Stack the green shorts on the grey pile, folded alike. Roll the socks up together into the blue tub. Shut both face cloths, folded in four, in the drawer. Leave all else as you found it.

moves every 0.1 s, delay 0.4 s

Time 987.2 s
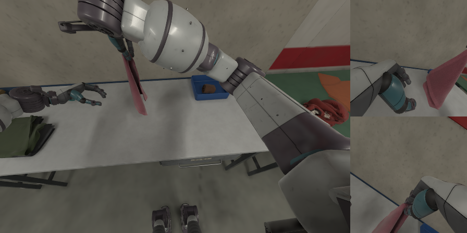C555 R451564370495596528485471595000t521549654i531564655m507563654e560572339 L397620361583556498498500400045t522475653i530409654m506409654e328552231 E494554

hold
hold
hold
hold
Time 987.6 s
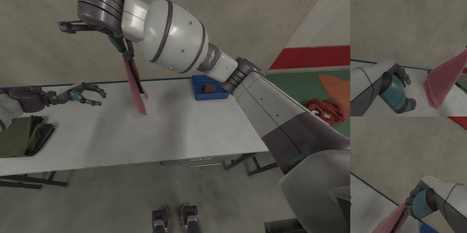C555 R451564370495596528486471595000t521549654i531564655m507563654e560572339 L397620361583556498498500400045t522475653i530409654m506409654e328552231 E494554

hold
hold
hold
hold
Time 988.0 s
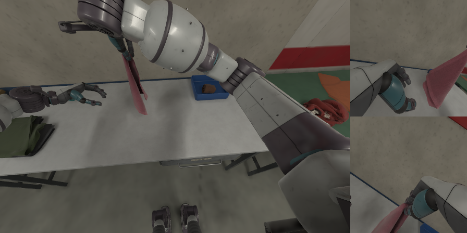C555 R451564370495596528485471595000t521549654i531564655m507563654e560572339 L397620361583556498498500400045t522475653i530409654m506409654e328552231 E494554

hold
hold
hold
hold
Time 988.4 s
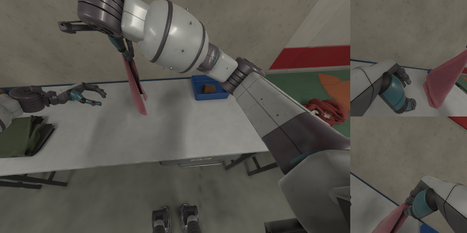C555 R451564370495596528485471595000t521549654i531564655m507563654e560572339 L397620361583556498498500400045t522475653i530409654m506409654e328552231 E494554

R500500499500498499500
R501500499501496499500
R501499500500494500500
R501500500500494500500
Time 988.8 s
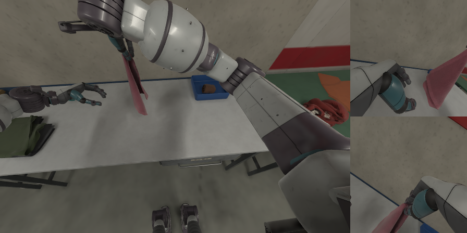C555 R451564370495596528486471595000t521549654i531564655m507563654e560572339 L397620361583556498498500400045t522475653i530409654m506409654e328552231 E494554

R501499500500493501500
R500500500500493501500
R500499500500492500500
R500499500500491500500
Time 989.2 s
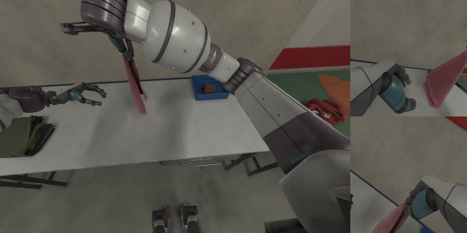C555 R451564370494596528480471594000t521549654i531564655m507563654e561572339 L397620361583556498498500400045t522475653i530409654m506409654e329552231 E494554

R501499501500491500500
R501500501500490500500
R501499500500489501500e515500497
R501499500499489501500
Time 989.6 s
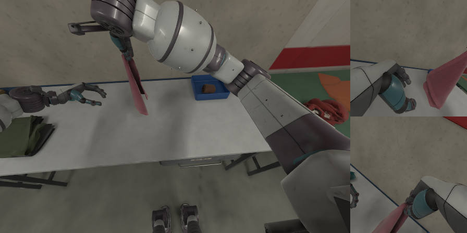C555 R450564370491596528470471591000t521549654i531564655m507563654e565573338 L397620361583556498498500400045t522475653i530409654m506409654e328553231 E494554

R501499500499488500500
R501500501500487500500
R501499501500487501500
R501499501500486501500
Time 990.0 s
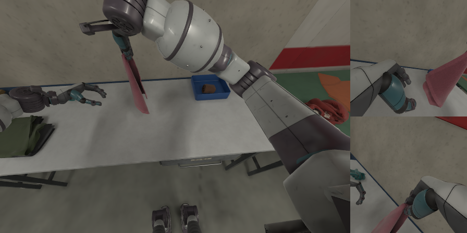C555 R451564370487596526457471585000t521549654i531564655m507563654e571574337 L397620361583556498498500400045t522475653i530409654m506409654e328553231 E494554

R501499501500486500500
R501499500500485500500
R500499500499485501500
R501499501499486501500
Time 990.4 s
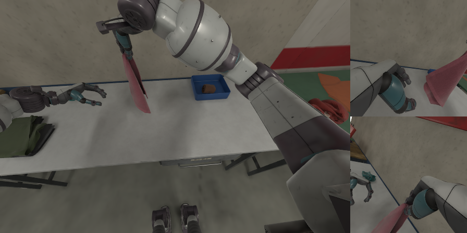C555 R451564370483596523442471576000t521549654i531564655m507563654e576575336 L397620361583556498498500400045t522475653i530409654m506409654e328553231 E494554

R501499501500486500500
R500499501500486500500
R500499501500486501500
R500499501500486501500
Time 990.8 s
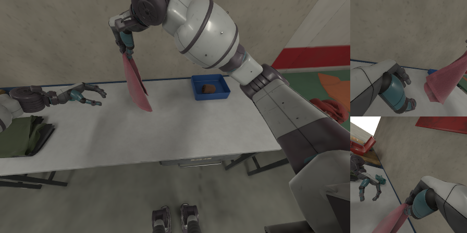C555 R451563370478596519427471562000t520549654i531563655m507563654e581576335 L397620361583556498498500400045t522475653i530409654m506409654e328553231 E494554

R500500501499487500500
R500500500499488500500t506541481
R500499500500489500500
R500499501500490500500
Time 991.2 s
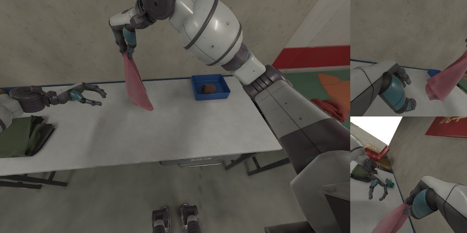C555 R451563370475596515416471545000t520549654i531563655m507563654e583577334 L397620361583556498498500400045t522475653i530409654m506409654e328553231 E494554

R500499500500491500500
R500499500500491500500e499497501
R500499500500492500500
R500499501499493500500
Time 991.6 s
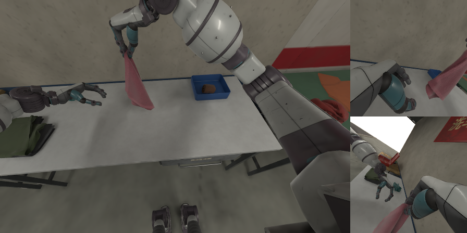C555 R451563370473596509409471530000t520549654i531563655m507563654e583577334 L397620361583556498498500400045t522475653i530409654m506409654e328553231 E494554

R500501500499493500500
R500500500500493500500
R500500500500494500500
R500500500500495500500
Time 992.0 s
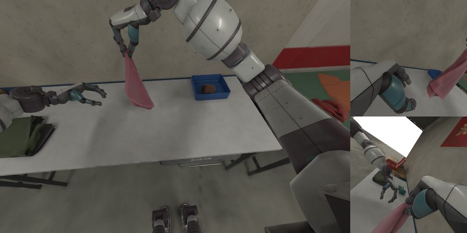C555 R451562370471596506406471517000t520549654i531563655m507563654e582576334 L397620361583556498498500400045t522475653i530409654m506409654e328553231 E494554

R500500500500497500500
hold
R500499500
hold
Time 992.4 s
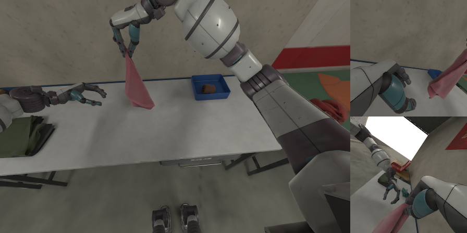C555 R451562370471596503405471508000t520549654i531563655m507563654e581577335 L397620361583556498498500400045t522475653i530409654m506409654e328553231 E494554

hold
hold
hold
hold
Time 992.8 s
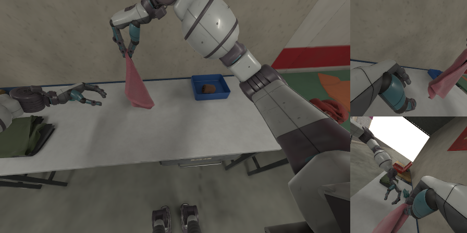C555 R451562370471596502405471506000t520549654i531563655m507563654e580577335 L397620361583556498498500400045t522475653i530409654m506409654e328553231 E494554

hold
hold
hold
hold
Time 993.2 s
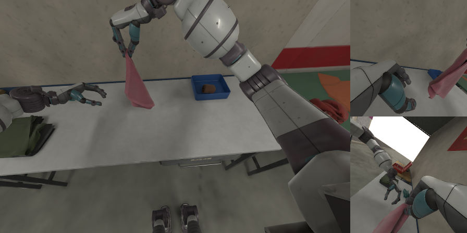C555 R451562370471596502405471506000t520549654i531563655m507563654e580577335 L397620361583556498498500400045t522475653i530409654m506409654e328553231 E494554

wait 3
L504496507500502499500t500498500m500501500
L507493515500505497500t500496500i500504500m500504500
L509491520499508496500t500493499m500502500e506513526
L510491521499509496500t500499500i500500501e508518528
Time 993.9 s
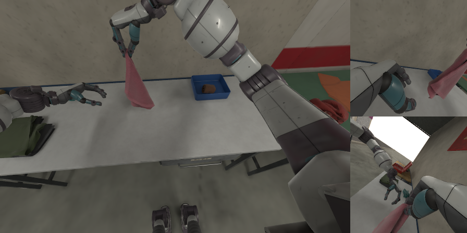C555 R451562370471596502405471506000t520549654i531563655m507563654e580577335 L397620361583556498498500400045t522475653i530409654m506409654e328553231 E494554

L513491521499510495500t499500500i500501500m500501500e510519531
L516490520499512494500t500493499i500505499m500503500e513520535
L519494518498514493500t499500500i500501500m500501500e516524538
L520495516498514493500t500502500e518525538
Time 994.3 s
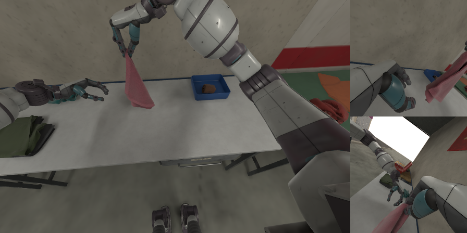C555 R451562370471596502404471506000t520549654i531563655m507563654e580577335 L400617366584553492491499400039t522471653i530412654m506412654e330555238 E494554

L521497513498515493500e521527537
L522497510498514492500t500502500e522526534
L522501504498512494500e520524526
L520504499498509496500e515522517
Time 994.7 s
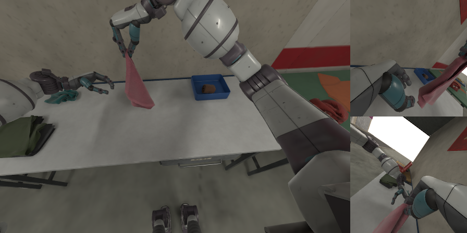C555 R451562370471596502404471506000t520549654i531563655m507563654e580577335 L408613374586544473471499404034t521468653i530414654m506413654e335564253 E494554

L517505494499507497500e511520508
L516507490499505497500e508519501
R500499500 L514505490499504498500e506518498
L511506490499504498500e505517498
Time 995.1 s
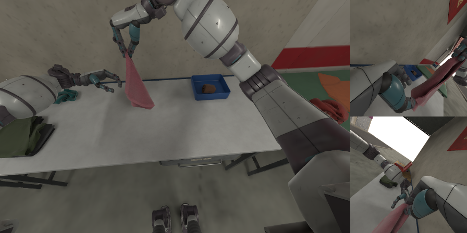C555 R451562370471596502404471506000t520549654i531563655m507563654e580577335 L417612376583535456453500412038t521471653i530413655m506413654e344575266 E494554

L506505494e503511498
hold
L500499500
hold
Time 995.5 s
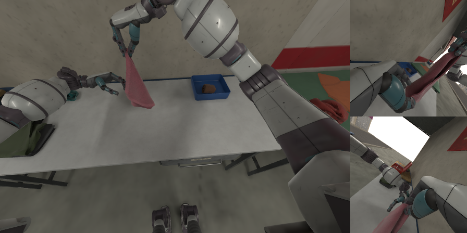C555 R451562370471596502405471506000t520549654i531563655m507563654e580577335 L423614373580532450447500415038t521471653i530413655m506413654e348584268 E494554

hold
hold
hold
hold
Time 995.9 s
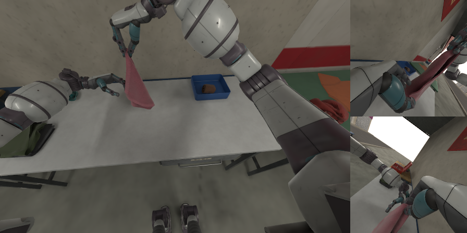C555 R451562370471596502405471506000t520549654i531563655m507563654e580576335 L424615371580531448445500416038t521471653i530413655m506413654e349586268 E494554

hold
hold
hold
hold
L502501498
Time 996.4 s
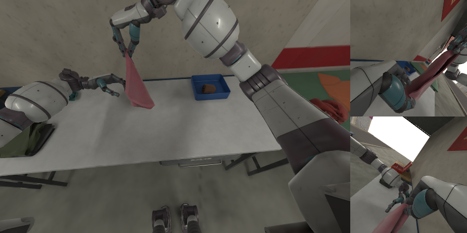C555 R451562370471596502405471506000t520549654i531563655m507563654e580577335 L424615371580531448445500416038t521471653i530413655m506413654e349586267 E494554

L505502496
L509504493
L511504491
L511504490
L510504491
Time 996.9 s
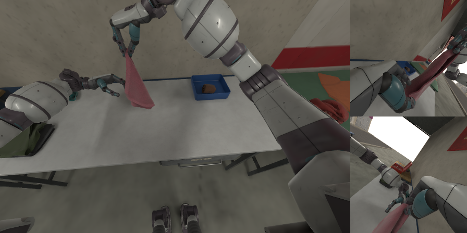C555 R451562370471596502405471506000t520549654i531563655m507563654e580577335 L425615371580531448445500416038t521471653i530413655m506413654e349586267 E494554

L508504492
L506503495
L503501497
hold
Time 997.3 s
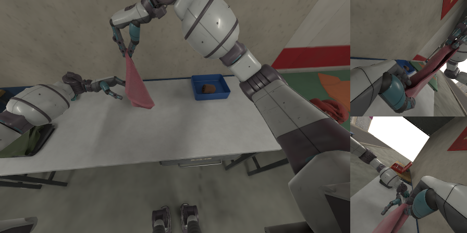C555 R451562370471596502405471506000t520549654i531563655m507563654e580577335 L429617367580531448445500416038t521471653i530413655m506413654e348587265 E494554

L500500500
hold
hold
hold
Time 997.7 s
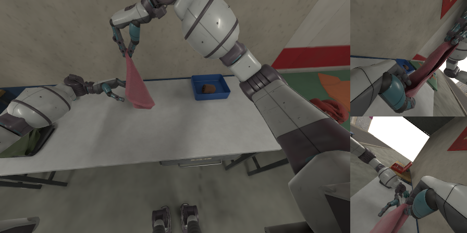C555 R451562370471596502405471506000t520549654i531563655m507563654e580577335 L431618365580531448445500416038t521471653i530413655m506413654e347588263 E494554

hold
hold
hold
hold
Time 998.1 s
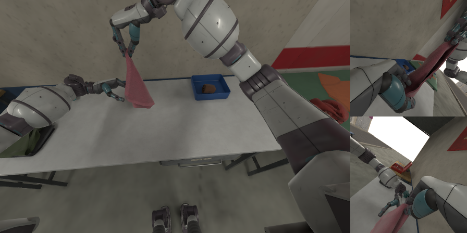C555 R451562370471596502405471506000t520549654i531563655m507563654e580577335 L431618365580531448445500416038t521471653i530413655m506413654e347588263 E494554

hold
hold
hold
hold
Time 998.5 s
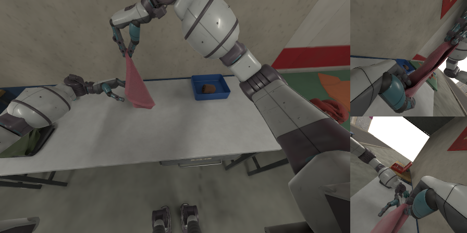C555 R451562370471596502405471506000t520549654i531563655m507563654e580577335 L431618365580531448445500416038t521471653i530413655m506413654e347588263 E494554

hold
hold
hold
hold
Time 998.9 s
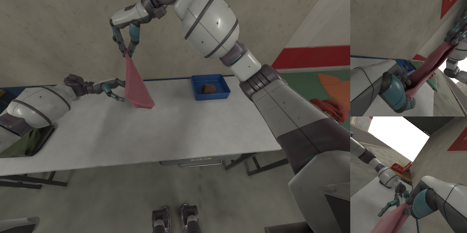C555 R451562370471596502405471506000t520549654i531563655m507563654e580577335 L431618365580531448445500416038t521471653i530413655m506413654e347588263 E494554

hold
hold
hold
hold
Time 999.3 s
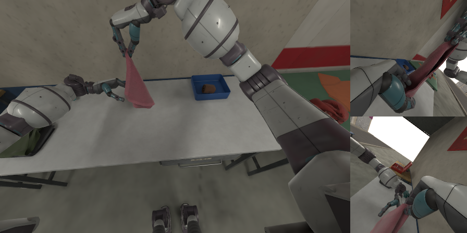C555 R451562370471596502405471506000t520549654i531563655m507563654e580577335 L431618365580531448445500416038t521471653i530413655m506413654e347588263 E494554

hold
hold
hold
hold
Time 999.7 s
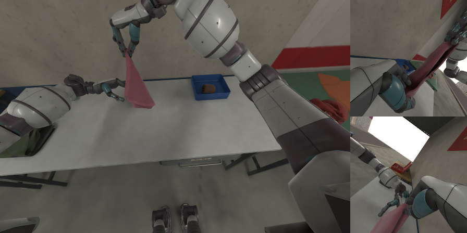C555 R451562370471596502405471506000t520549654i531563655m507563654e580577335 L431618365580531448445500416038t521471653i530413655m506413654e347588263 E494554

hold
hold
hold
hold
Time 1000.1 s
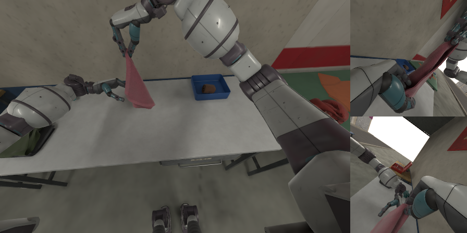C555 R451562370471596502405471506000t520549654i531563655m507563654e580577335 L431618365580531448445500416038t521471653i530413655m506413654e347588263 E494554

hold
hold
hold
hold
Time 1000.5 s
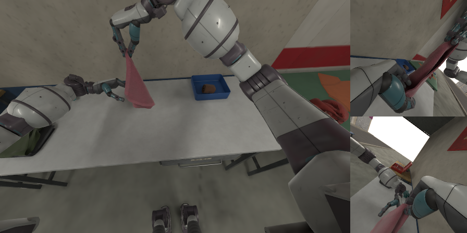C555 R451562370471596502405471506000t520549654i531563655m507563654e580577335 L431618365580531448445500416038t521471653i530413655m506413654e347588263 E494554

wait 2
L500501499t500497500i500504500m500503500
L500501498t500496500i500506500m500505500
L500501498t500496500i500506500
L500501498t500496500i500506500m500505500
L500501498t500497500i500506500m500505500
